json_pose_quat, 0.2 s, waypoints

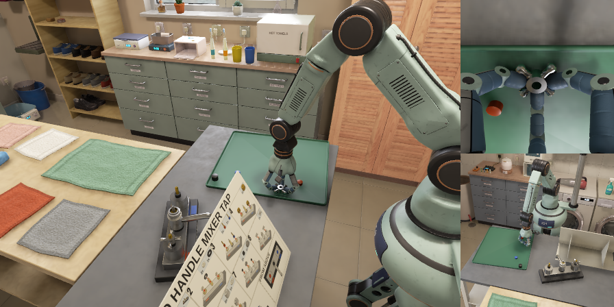R 412 -104 7, 0 0 -100, 91 -42 0, 20, tips 0 -24 133, 18 11 133, -8 4 133. Base. Camera 262 685 738, 32 -75 -59, -93 -36 -5
{"arm": {"position": [0.412, -0.104, 0.007], "rotation": [0.000, 0.843, 0.538, 0.002], "gripper": 0.020, "thumb": [0.000, -0.024, 0.133], "index": [0.018, 0.011, 0.133], "middle": [-0.008, 0.004, 0.133]}, "base": [0.000, 0.000, 0.000]}

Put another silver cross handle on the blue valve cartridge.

{"arm": {"gripper": 0.015, "thumb": [0.000, -0.021, 0.132], "index": [0.016, 0.009, 0.132], "middle": [-0.004, 0.002, 0.132]}}
